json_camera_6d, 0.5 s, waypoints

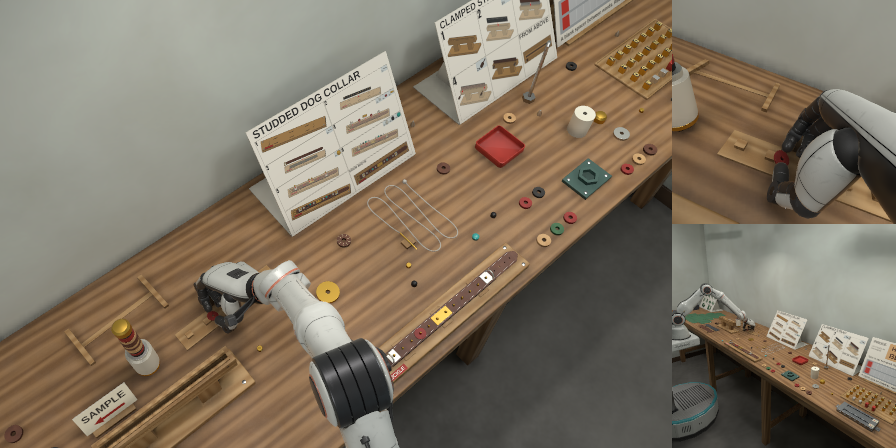R -285 213 1467, -31 67 68, -66 -66 35, 8, tips 24 44 155, 25 85 157, 9 62 105, -14 57 94, -30 55 84. Base. Camera 1361, 0 -53 -85
{"arm": {"position": [-0.285, 0.213, 1.467], "rotation": [-0.682, 0.340, -0.647, -0.662, -0.664, 0.348], "gripper": 0.008, "thumb": [0.024, 0.044, 0.155], "index": [0.025, 0.085, 0.157], "middle": [0.009, 0.062, 0.105], "ring": [-0.014, 0.057, 0.094], "little": [-0.030, 0.055, 0.084]}, "base": [0.000, 0.000, 0.000]}

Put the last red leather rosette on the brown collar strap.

{"arm": {"position": [-0.285, 0.214, 1.467], "rotation": [-0.680, 0.332, -0.654, -0.659, -0.668, 0.345], "gripper": 0.000, "thumb": [0.025, 0.050, 0.152], "index": [0.026, 0.079, 0.154], "middle": [0.009, 0.062, 0.097], "ring": [-0.014, 0.057, 0.086], "little": [-0.029, 0.057, 0.077]}, "base": [0.000, 0.000, 0.000]}
